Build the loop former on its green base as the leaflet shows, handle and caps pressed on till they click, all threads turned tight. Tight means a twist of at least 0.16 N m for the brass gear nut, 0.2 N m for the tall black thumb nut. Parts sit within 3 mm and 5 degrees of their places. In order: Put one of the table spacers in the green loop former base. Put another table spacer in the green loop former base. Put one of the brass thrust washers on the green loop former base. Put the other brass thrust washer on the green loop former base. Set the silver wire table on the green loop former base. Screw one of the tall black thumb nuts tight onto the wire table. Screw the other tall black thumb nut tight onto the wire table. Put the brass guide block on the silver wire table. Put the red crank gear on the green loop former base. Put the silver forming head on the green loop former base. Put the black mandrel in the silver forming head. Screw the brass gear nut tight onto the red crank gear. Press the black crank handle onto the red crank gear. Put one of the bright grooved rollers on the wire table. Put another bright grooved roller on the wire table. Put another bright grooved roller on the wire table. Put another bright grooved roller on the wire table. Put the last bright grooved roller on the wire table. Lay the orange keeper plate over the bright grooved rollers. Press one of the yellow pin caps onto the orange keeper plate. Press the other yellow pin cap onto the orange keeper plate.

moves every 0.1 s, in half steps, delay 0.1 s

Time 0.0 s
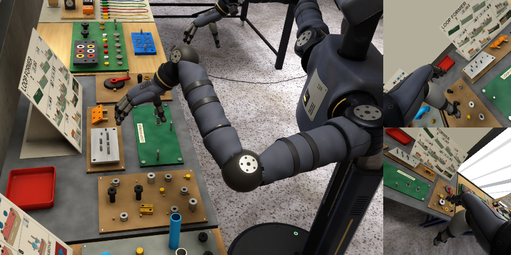C537 R521663597500600500400500498096t515488623i521606624m504606625r487607622l472604602e615623638 L478663475500600500600500502096t515512623i521394624m504394625r487393622l472396602e539649412

hold
R500494500 L500494500
R500484500e500484500 L500484500e500484500
R500474500e500470500 L500474500e500472500
R500474500e500470500 L501474498e501474498
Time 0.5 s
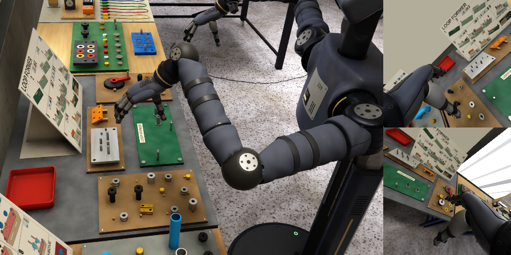C537 R521660597500600500400500498096t515488623i521606624m504606625r487607622l472604602e615622638 L477661475500600500600500502096t515512623i521394624m504394625r487393622l472396602e539647412

hold
hold
R500500500
hold
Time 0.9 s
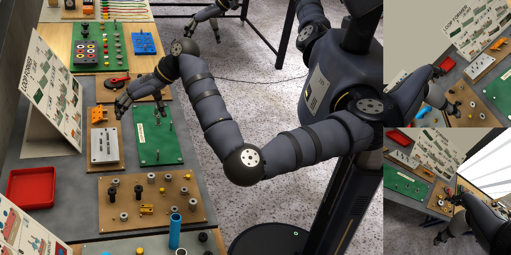C537 R521658597500600500400500498096t515488623i521606624m504606625r487607622l472604602e615618638 L478659475500600500600500502096t515512623i521394624m504394625r487393622l472396602e539644412

hold
hold
B500500496
B500500488
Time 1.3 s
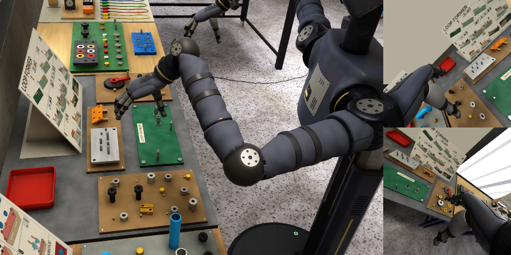C537 R521658597500600500400500498096t515488623i521606624m504606625r487607622l472604602e615618638 L478658475500600500600500502096t515512623i521394624m504394625r487393622l472396602e539644412

B500500479
R501500503 L500500504 B500500470
B500500462
B500500454
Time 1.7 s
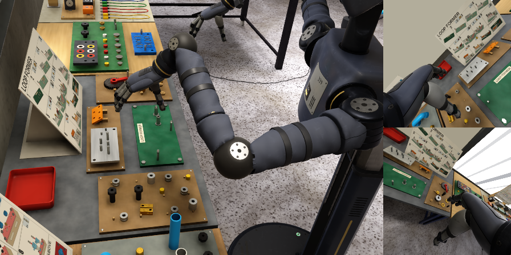C537 R528658604500600500400500504096t515488623i521606624m504606625r487607622l472604602e623618639 L476658486500600500600500495096t515512623i521394624m504394625r487393622l472396602e535644417

R502500501 L502498501 B500500448
B500500441
R502500501 L501498503 B500500435
B500500429
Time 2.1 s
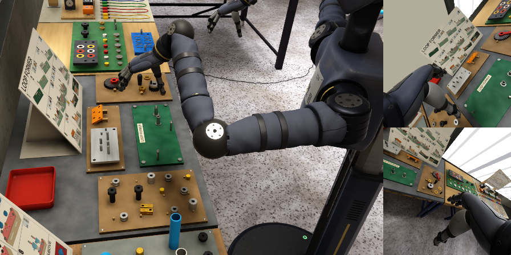C537 R546658620500600500402500520096t515488623i521606624m504606625r487607622l472604602e644618638 L476658511500600500598500479096t515512623i521394624m504394625r487393622l472396602e523644433

B500500425
R502500501 B500500422
B500500419
R503498499 B500500417
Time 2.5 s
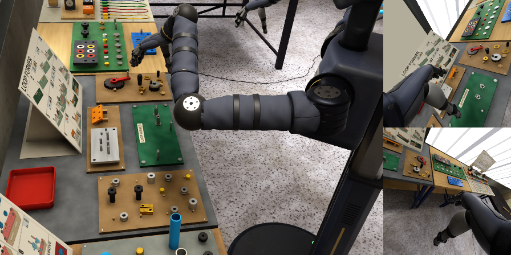C537 R575658636500600500409500542096t515488623i521606624m504606625r487607622l472604602e673618632 L482658546500600500591500458096t515512623i521394624m504394625r487393622l472396602e511644458

B500500415
B500500415
B500500416
B500500418
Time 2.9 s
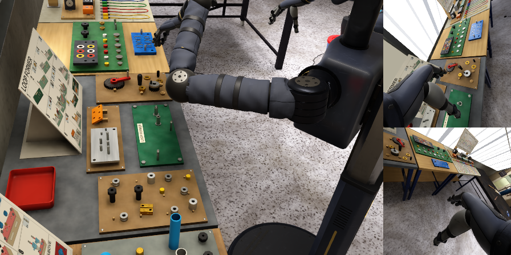C537 R610658646500600500422500563096t515488623i521606624m504606625r487607622l472604602e705617617 L498658582500600500577500437096t515512623i521394624m504394625r487393622l472396602e504644489

B500500421
B500500424
B500500428
B500500433
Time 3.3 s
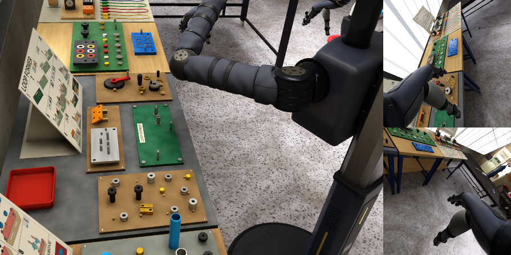C537 R644658646500600500439500579096t515488623i521606624m504606625r487607622l472604602e730617597 L520658610500600500561500421096t515512623i521394624m504394625r487393622l472396602e505644520

R498500499 B500500440
B500500446
B500500453
B500500461
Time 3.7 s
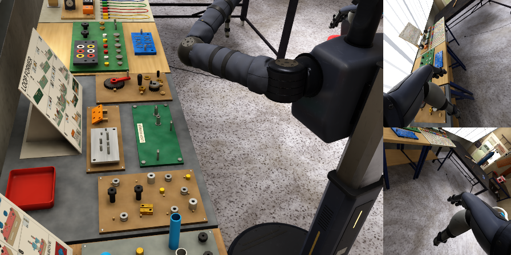C537 R669658642500600500454500589096t515488623i521606624m504606625r487607622l472604602e745618577 L540658628500600500546500411096t515512623i521394624m504394625r487393622l472396602e510644542

R498500499 L497500497 B500500469
B500500477
B500500486
R496498500 L496500498 B501500494
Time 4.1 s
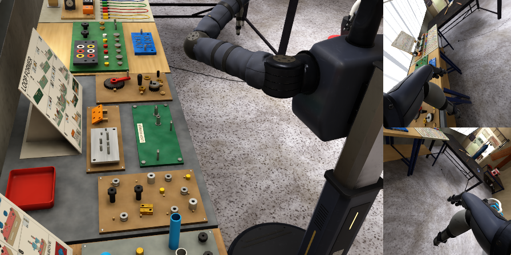C537 R681658638500600500462500592096t515488623i521606624m504606625r487607622l472604602e753618565 L552658635500600500538500407096t515512623i521394624m504394625r487393622l472396602e515644555

B507500499
B518500500
B532500500
B544500499
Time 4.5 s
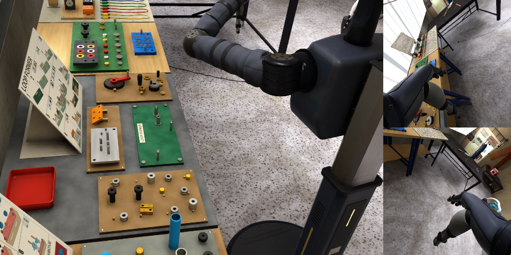C537 R680657641500600500462499593096t515488623i521606624m504606625r487607622l472604602e752618568 L550657638500600500538500407096t515512623i521394624m504394625r487393622l472396602e514644558

B553500499
B560500499
B563500499
R500500500 L500500500 B564500499
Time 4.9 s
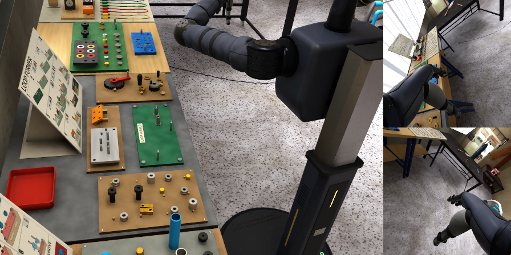C537 R671658664500600500462500593096t515488623i521606624m504606625r487607622l472604602e744618587 L541658661500600500537500407096t515512623i521394624m504394625r487393622l472396602e506644578

B561500499
B555500498
B546500498
B536500499
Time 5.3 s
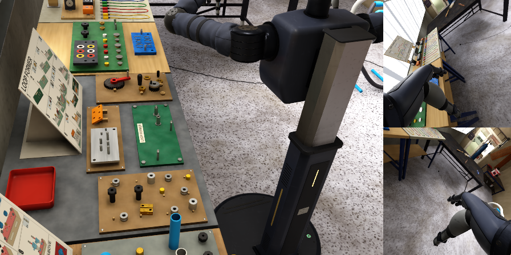C537 R662658688500600500463500593096t515488623i521606624m504606625r487607622l472604602e734618611 L532659686500600500537500407096t515512623i521394624m504394625r487393622l472396602e496644602

B523500500
B510500500
B502500504
B499500511
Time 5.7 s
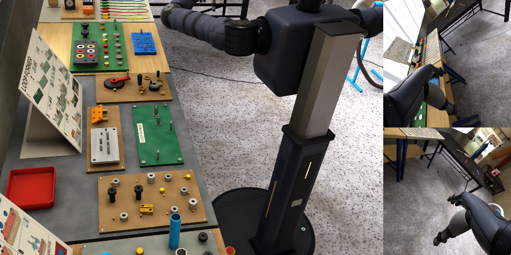C537 R659658695500600500463500593096t515488623i521606624m504606625r487607622l472604602e730618621 L529659693500600500537499407096t515512623i521394624m504394625r487393622l472396602e492644613

B499500519
B500500527
L495502502 B500500534
R496500500 B500500541
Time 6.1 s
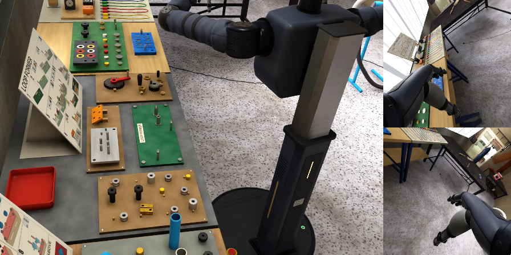C537 R651658697500600500457500590096t515488623i521606624m504606625r487607622l472604602e727618626 L522658687500600500543500410096t515512623i521394624m504394625r487393622l472396602e490644607

B500500547
R499498497 L500498496 B500500553
B500500559
R497500501 B500500565
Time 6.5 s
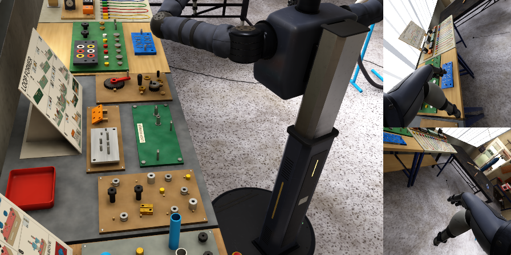C537 R627658702500600500443500582096t515488623i521606624m504606625r487607622l472604602e713619647 L501658671500600500557500418096t515512623i521394624m504394625r487393622l472396602e483644585

B500500570
L498500499 B500500574
L499500497 B500500577
L499500497 B500500580
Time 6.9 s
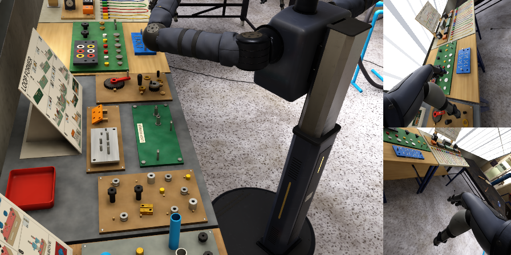C537 R599658704500600500428500570096t515488623i521606624m504606625r487607622l472604602e697619663 L482658649500600500571500430096t515512623i521394624m504394625r487393622l472396602e480644564

B500500583
B500500585
B500500586
B500500586
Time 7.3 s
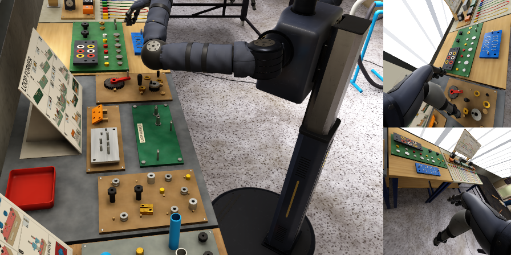C537 R564658697500600500413500550096t515488623i521606624m504606625r487607622l472604602e669619682 L463658615500600500586500450096t515512623i521394624m504394625r487393622l472396602e482644533

B500500585
B500500584
B500500583
B500500580
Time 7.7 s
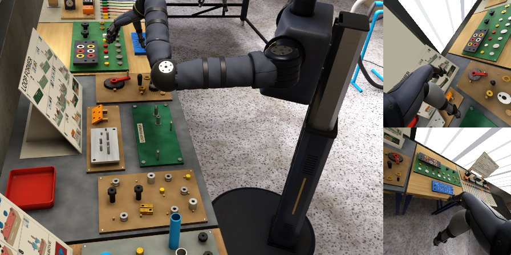C537 R530658681500600500404500527096t515488623i521606624m504606625r487607622l472604602e636619693 L453658577500600500596500473096t515512623i521394624m504394625r487393622l472396602e492644503

B500500577
B500500573
B500500569
B500500563
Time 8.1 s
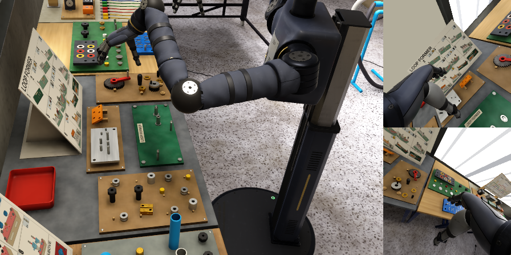C537 R505658661500600500400500505096t515488623i521606624m504606625r487607622l472604602e604619696 L453658542500600500600500495096t515512623i521394624m504394625r487393622l472396602e508644478

B500500558
B500500552
L501498503 B500500545
B500500538
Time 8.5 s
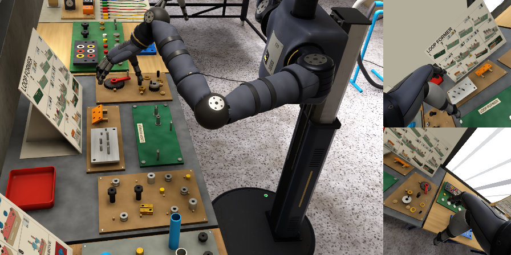C537 R489658642500600500401500488096t515488623i521606624m504606625r487607622l472604602e580619693 L458658517500600500599500512096t515512623i521394624m504394625r487393622l472396602e524644461

R501500503 B500500531
L499500502 B500500524
B500500517
R501500503 L499500502 B500500509
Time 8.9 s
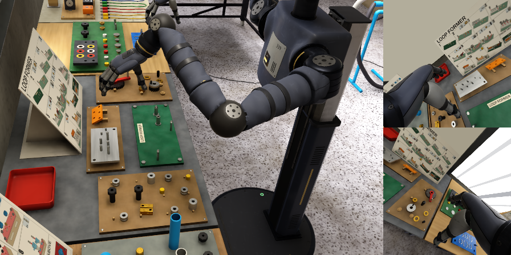C537 R482658632500600500402500479096t515488623i521606624m504606625r487607622l472604602e568619690 L462658504500600500598500520096t515512623i521394624m504394625r487393622l472396602e533644454

hold
hold
hold
hold
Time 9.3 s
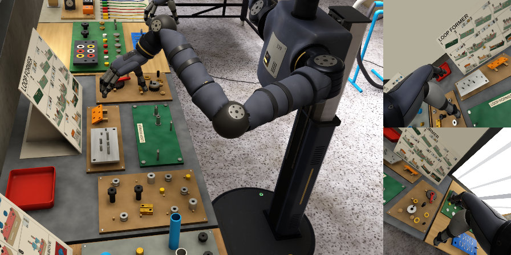C537 R482658631500600500402500478096t515488623i521606624m504606625r487607622l472604602e566618689 L462658503500600500598500521096t515512623i521394624m504394625r487393622l472396602e535644453

hold
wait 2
R500504500498500499500e499508502
R498508499e497516503
R496512498496502500500e495522502
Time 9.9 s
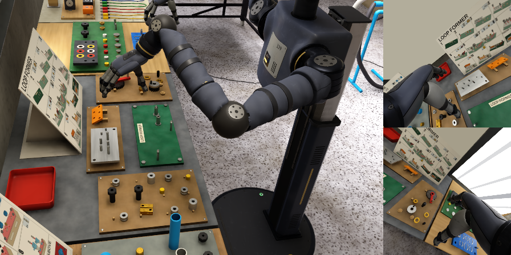C537 R482658631500600499402500479096t515488623i521606624m504606625r487607622l472604602e566619689 L462658503500600500598500521096t515512623i521394624m504394625r487393622l472396602e535644453

R495516496494502499500e494530504
R494518489494500499500e486536503
R492520483494498498500e480538502
R490522478494496498500e473534497
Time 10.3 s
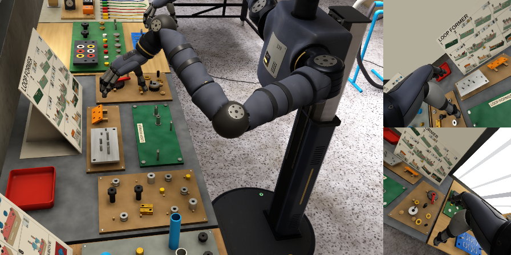C537 R480662629501600495402500479096t515488623i521606624m504606625r487607622l472604602e563627690 L462658503500600500598500521096t515512623i521394624m504394625r487393622l472396602e535644453

R488522473496494498500e470532498
R486520466498492499500e466532494
R487516460498492499500e461530490
R488514458500492500500e460520487 Le498500499
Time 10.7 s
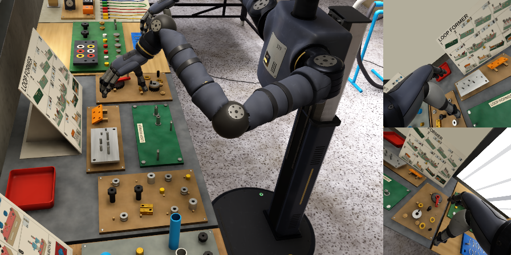C537 R478666624502600493403500475096t515488623i521606624m504606625r487607622l472604602e558632689 L462658503500600500598500521096t515512623i521394624m504394625r487393622l472396602e535644453

R487510460504490502500e460510487 Le498500499
R489506460506490502500e461504485 Le498500499
R489504465506490502500e464504487
R491502470506492502500e466498488
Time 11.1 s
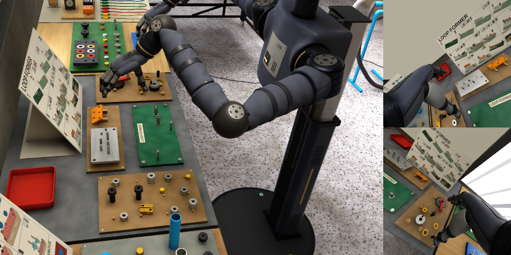C537 R475668616502600495405500469096t515488623i521606624m504606625r487607622l472604602e549635686 L462658503500600500598500521096t515512623i521394624m504394625r487393622l472396602e535644453

R493500475506494502500e474492489 Le501498498
R495498481506494502500e480494491
R497498488506496502500e485496494
R499500493e491498496
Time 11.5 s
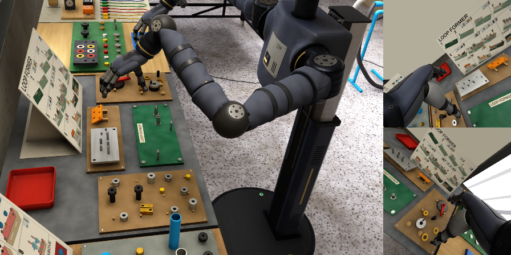C537 R473668610501600499407500463096t515488623i521606624m504606625r487607622l472604602e542634683 L462658503500600500598500521096t515512623i521394624m504394625r487393622l472396602e535644453

Re498498499
R500500500
hold
hold
hold
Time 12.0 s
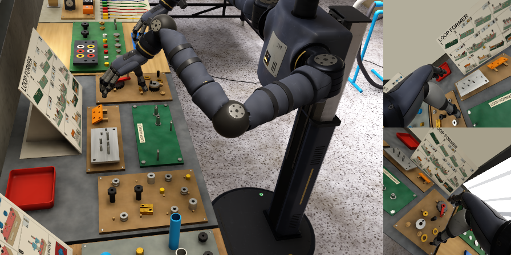C537 R473668610500600500407500463096t515488623i521606624m504606625r487607622l472604602e542634683 L462658503500600500598500521096t515512623i521394624m504394625r487393622l472396602e535644453

Lr500504501
Li501500500m501500500r500524499l501512505
Li502500500m502500500r501558481l504543504
Li502500500r502559455l507563480
Lr503538450l506550456
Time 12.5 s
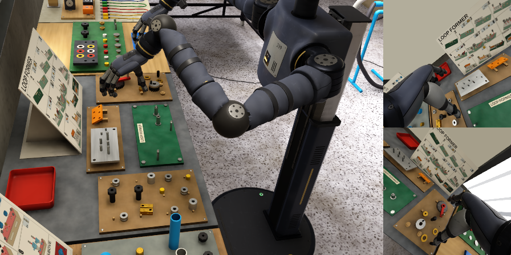C537 R473668610500600500407500463096t515488623i521606624m504606625r487607622l472604602e542634683 L462658503500600500598500521096t515512623i522395624m505394625r488438613l474425609e535644453

Lr501510465l503521459
Lr501501486l500502476
Lr500500495l500499494
Ll501500498
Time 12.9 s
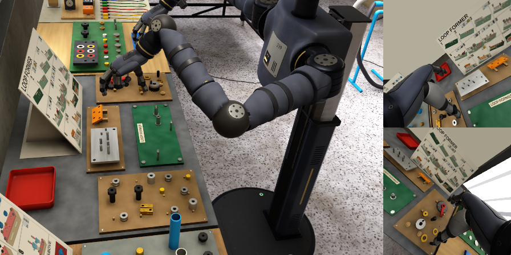C537 R473668610500600500407500463096t515488623i521606624m504606625r487607622l472604602e542634683 L462658503500600500598500521096t515512623i523394624m506394625r490460568l478461563e535644453

Ri499500500m500490500r500497501 Lr500500499l501500498
Ri497500500m500466493r500476499l501488505
Ri495500500m501445471r501442481l505457504
Ri495500500m502451457r502440455l507437480
Rm502473462r502462451l505450456
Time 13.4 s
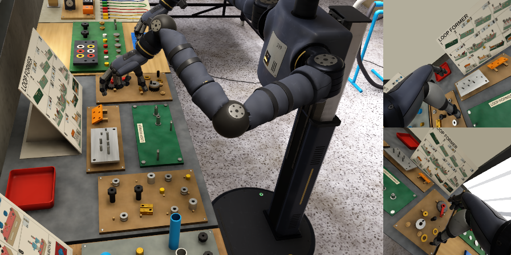C537 R473668610500600500407500463085t515488623i518605624m505570617r487577620l474588608e542634683 L462658503500600500598500521096t515512623i523394624m506394625r490460566l479461561e535644453

Rm501492480l503478458
Rm501497492r501499489
Rm500500494r501500497
Rr501500498l501500498
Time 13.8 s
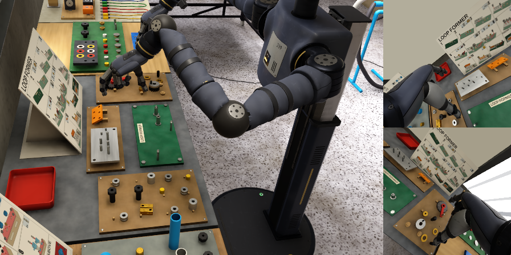C537 R473668610500600500407500463071t515488623i515605624m506543579r490539571l479538564e542634683 L462658503500600500598500521096t515512623i523394624m506394625r490460566l479461560e535644453

Rr500500498l500500498
Rr500500498l500500498
Rt500502500i500496501r500501497l500501497 Lt500498501i501503501m500502500
R501512509t500510501i500484501l500501498 L506510492500502500500t500490501i501513501m500510500
R499530523t500513501i500483497 L515526480500506500500t500489501i500515501m500512500
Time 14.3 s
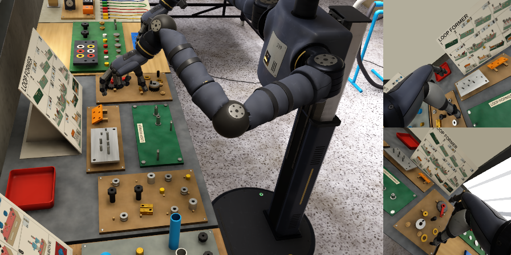C537 R473668610500600500407500463071t515488623i515604624m506544574r490540568l479538561e542634683 L462658503500600500598500521096t515512623i523395624m506394625r490460566l479461560e535644453

R499548537t500513499i500487493 L528546466500508500500t500486501i500512500m500512500
R500562546t500512493i501487483 L536562452500510500500t500488500i500510500m500512500
R501570544499500502500t500513485i501489486 L541572444500514500500t500488500i500511500m500512500
R500572535t501511485i501492491 L544578443500516500500t500488500i500511500m500512500
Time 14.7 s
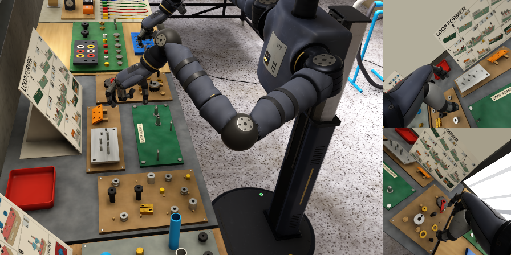C537 R473678617500600500407500463043t515505622i515583617m506544574r490540567l479539559e548635686 L467667496500600500599500516071t515496625i524412626m506409625r490460566l479461560e542650445

R501566522t501510489 L545580441500516500500t500489500i500510500m500512500
R499554513t500505495 L543580440501514498500t500492500i500505500m500505500
R499534506 L542582442501514498500t500498500i500503500m500505500
Rt500501500 L540584447500514500500t500502500m501500500
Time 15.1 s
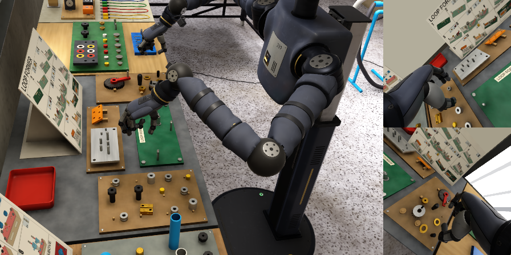C537 R473692622500600500407500463026t516518607i516575608m506544574r490540567l479539559e553635688 L476684484500600500600500504044t515483625i524425626m506423625r490460566l479461560e559658433

R503502499t500501500 L534582456500512500500t500494499i500505499m500505499r500499499l500499498
L528574464500508500500t499500500i500501500m500501500l500499499
R500500500 L519562476500506500500t500492499i500503499m500504499r500500499l500500499
L510550487t500501500i500498500m500499500r500500501
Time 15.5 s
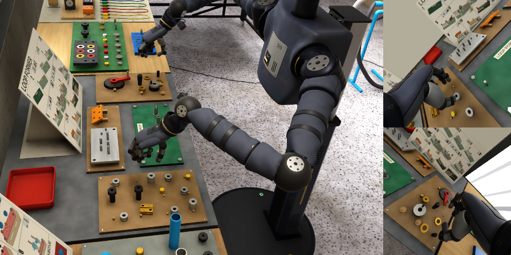C537 R473693622500600500407499463025t516519607i516575608m506544574r490540567l479539559e553636688 L483701474500600500600500496038t515480624i524428625m506427625r490459566l479461559e574662427

L502530494r500500501
L501512498
Ll500500501
hold
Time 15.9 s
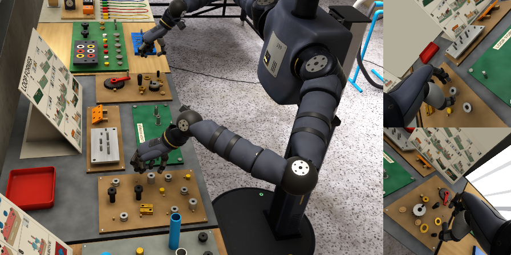C537 R473693622500600500407500463025t516519607i516575608m506544574r490540567l479539559e553636688 L485708472500600500600500494039t515480624i524426625m506426625r490460566l479461559e577664427

hold
L501506498502500501500
L501514498
L501522498
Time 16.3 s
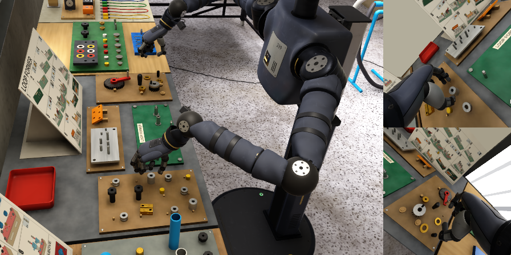C537 R473693622500600500407500463025t516519607i516575608m506544574r490540567l479539559e553636688 L485709472500600500600500494040t515481624i524426625m506426625r490459566l479461560e577664427

L500524500
L500522500
L500518500
L500512500
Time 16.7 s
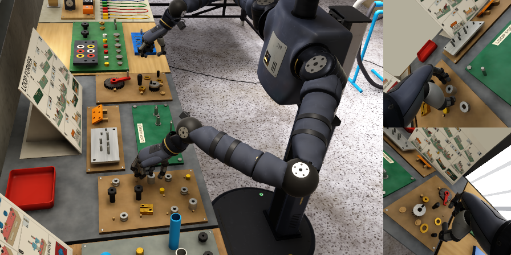C537 R473693622500600500407500463025t516519607i516575608m506544574r490540567l479539559e553636688 L485714472500600501600500494040t515481624i524426625m506426625r490459566l479461560e578666427

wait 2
Lt500499500i500501500m500501500
Lt500495500i500504500m500504500
hold
R500500500 Lt500496500i500504500m500504500
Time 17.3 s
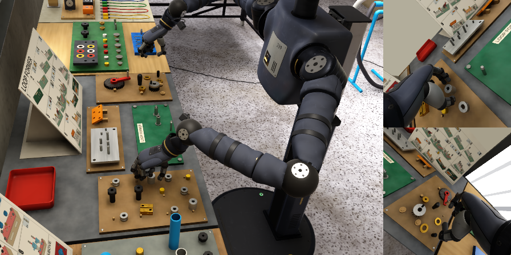C537 R473693622500600500407500463025t516519607i516575608m506544574r490540567l479539559e553636688 L485715472500600500600500494037t515480624i524427625m506427625r490459566l479461560e578666428

Lt500497500i500504500m500504500
Lt500497500i500504500m500504500
Lt500497500i500504500m500504500
Lt500496500i500504500m500504500
